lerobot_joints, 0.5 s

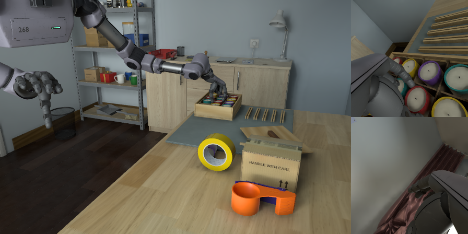R joints -17 9 140 146 36 -149, 475 -245 296, 80 -29 -53, 53 -7 84, 96, tips 15 -12 123, 26 105 124, 5 106 125, -16 106 122, -40 102 103. L joints 8 41 72 9 -65 63, 453 671 78, 1 -1 -100, -42 -91 0, 31, tips 15 -15 124, 23 -76 126, 5 -45 63, -12 -43 56, -28 -40 51. Torso joints 459. Base. Camera 1071 -591 496, -54 77 -35, 82 57 -2
{"right_j1.pos": -17.1, "right_j2.pos": 9.0, "right_j3.pos": 140.3, "right_j4.pos": 145.9, "right_j5.pos": 35.9, "right_j6.pos": -149.2, "right_grip.pos": 100, "right_thumb_x.pos": 15.0, "right_thumb_y.pos": -12.0, "right_thumb_z.pos": 123.1, "right_index_x.pos": 25.9, "right_index_y.pos": 105.4, "right_index_z.pos": 124.4, "right_middle_x.pos": 5.0, "right_middle_y.pos": 106.3, "right_middle_z.pos": 125.3, "right_ring_x.pos": -16.1, "right_ring_y.pos": 106.2, "right_ring_z.pos": 121.7, "right_little_x.pos": -39.7, "right_little_y.pos": 102.0, "right_little_z.pos": 103.2, "left_j1.pos": 8.1, "left_j2.pos": 41.4, "left_j3.pos": 72.5, "left_j4.pos": 9.0, "left_j5.pos": -64.5, "left_j6.pos": 62.6, "left_grip.pos": 32, "left_thumb_x.pos": 14.6, "left_thumb_y.pos": -14.7, "left_thumb_z.pos": 124.2, "left_index_x.pos": 23.1, "left_index_y.pos": -76.1, "left_index_z.pos": 125.5, "left_middle_x.pos": 5.0, "left_middle_y.pos": -44.7, "left_middle_z.pos": 63.0, "left_ring_x.pos": -11.8, "left_ring_y.pos": -43.3, "left_ring_z.pos": 55.8, "left_little_x.pos": -27.8, "left_little_y.pos": -40.3, "left_little_z.pos": 50.7, "t1.pos": 459.4, "forward.pos": 0.0, "left.pos": 0.0, "turn_left.pos": 0.0}

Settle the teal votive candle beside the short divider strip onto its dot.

{"right_j1.pos": -17.1, "right_j2.pos": 9.1, "right_j3.pos": 140.3, "right_j4.pos": 145.9, "right_j5.pos": 35.9, "right_j6.pos": -149.2, "right_grip.pos": 100, "right_thumb_x.pos": 15.0, "right_thumb_y.pos": -12.0, "right_thumb_z.pos": 123.1, "right_index_x.pos": 25.9, "right_index_y.pos": 105.4, "right_index_z.pos": 124.4, "right_middle_x.pos": 5.0, "right_middle_y.pos": 106.3, "right_middle_z.pos": 125.3, "right_ring_x.pos": -16.1, "right_ring_y.pos": 106.2, "right_ring_z.pos": 121.8, "right_little_x.pos": -39.7, "right_little_y.pos": 102.0, "right_little_z.pos": 103.2, "left_j1.pos": -1.9, "left_j2.pos": 46.9, "left_j3.pos": 84.9, "left_j4.pos": 11.6, "left_j5.pos": -72.6, "left_j6.pos": 75.2, "left_grip.pos": 32, "left_thumb_x.pos": 14.5, "left_thumb_y.pos": -15.2, "left_thumb_z.pos": 124.2, "left_index_x.pos": 23.1, "left_index_y.pos": -76.6, "left_index_z.pos": 125.5, "left_middle_x.pos": 5.0, "left_middle_y.pos": -44.2, "left_middle_z.pos": 71.8, "left_ring_x.pos": -11.7, "left_ring_y.pos": -41.3, "left_ring_z.pos": 62.8, "left_little_x.pos": -27.6, "left_little_y.pos": -38.8, "left_little_z.pos": 56.5, "t1.pos": 459.3, "forward.pos": 0.0, "left.pos": 0.0, "turn_left.pos": 0.0}
